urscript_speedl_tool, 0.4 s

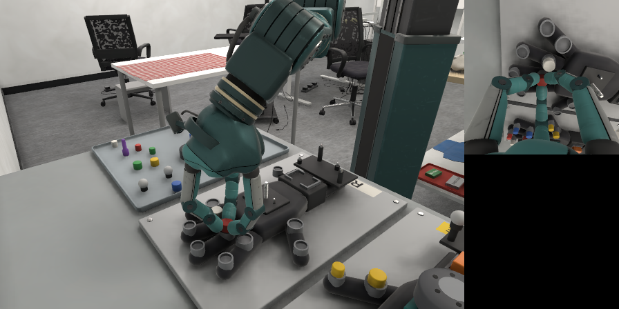R -15 277 330, -2 100 -2, 95 2 32, 9, tips 0 -12 150, 12 7 150, -12 7 150. Base. Camera 332, -1 47 88, 100 3 0

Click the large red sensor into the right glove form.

speedl(in_tool([-0.008, -0.009, -0.065, 0.00, 0.00, 0.00]), a=5)
rq_move(169)
set_thumb([0.000, 0.000, 0.000])
set_index([0.000, 0.000, 0.000])
set_middle([0.000, 0.000, 0.000])
set_base([0.000, 0.000, 0.000])
